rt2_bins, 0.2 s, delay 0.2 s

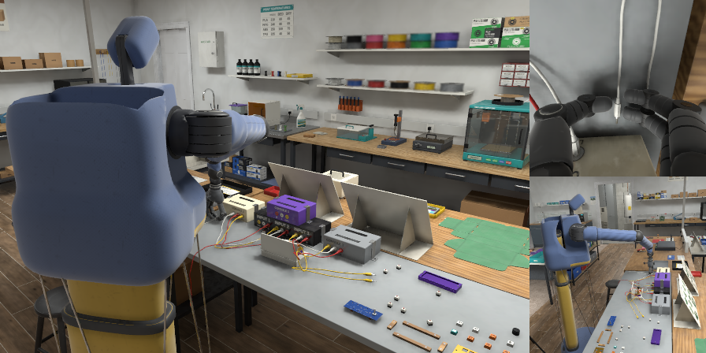R 910 45 9, 3 6 -100, 55 83 7, 15, tips 0 -20 158, 15 18 160, -15 18 160. Base. Camera -1071 -642 890, 93 19 -30, 20 -98 -1

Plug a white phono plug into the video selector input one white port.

0 128 128 128 128 128 128 229 128 128 128 128 128 128 128 128 128 128 128 128
